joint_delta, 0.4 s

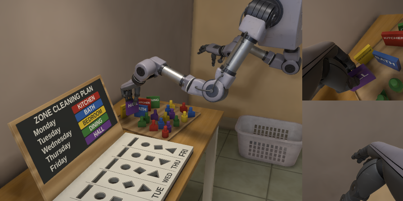R joints -13 19 128 155 49 -160, 483 -303 212, 52 -44 -74, 82 1 57, 96, tips 15 -12 123, 26 105 124, 5 106 125, -16 106 122, -40 102 103. L joints 16 17 92 24 -71 -11, 566 355 126, 1 0 -100, -98 21 -1, 8, tips 15 -36 124, 21 -58 126, 5 -58 125, -12 -41 58, -27 -38 53. Torso joints 569. Base. Camera -326 1542 745, 51 -77 -38, -83 -55 0

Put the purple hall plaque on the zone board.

R500498500499499499500 L411664576602538615492t502480492i499511496m500509496r500499499l500499498 B500500500
